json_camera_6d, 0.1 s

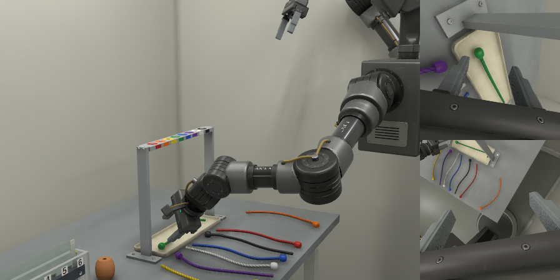R 261 -375 1815, -38 92 -7, -21 -1 98, 110. L -114 246 1465, -51 55 66, -25 -83 50, 59. Camera 601, -1 -98 -19
{"right": {"position": [0.261, -0.375, 1.815], "rotation": [-0.903, -0.383, -0.194, -0.207, -0.008, 0.978], "gripper": 0.110}, "left": {"position": [-0.114, 0.246, 1.465], "rotation": [-0.825, -0.092, -0.557, -0.248, -0.828, 0.504], "gripper": 0.059}}

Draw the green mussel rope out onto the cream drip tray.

{"right": {"position": [0.261, -0.374, 1.815], "rotation": [-0.903, -0.384, -0.194, -0.206, -0.008, 0.978], "gripper": 0.110}, "left": {"position": [-0.091, 0.213, 1.434], "rotation": [-0.824, -0.092, -0.560, -0.250, -0.828, 0.503], "gripper": 0.082}}
